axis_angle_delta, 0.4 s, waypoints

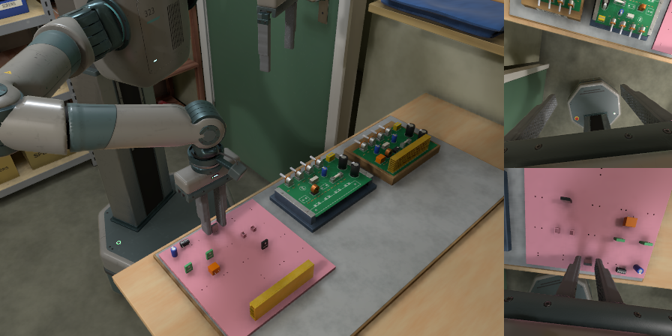R 506 -391 44, 0 0 -100, -39 -92 0, 28. L 472 -2 265, 0 0 -100, 0 -100 0, 128. Base. Camera 910 -940 753, -37 67 -64, 88 47 -2

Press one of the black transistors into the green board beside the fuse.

right position: 0.0 0.0 -0.7; rotation: 0.52 0.08 0.85 0.7
left position: 0.0 0.1 0.0; rotation: -0.73 -0.68 -0.03 0.1
base: 0.0 0.0 0.0
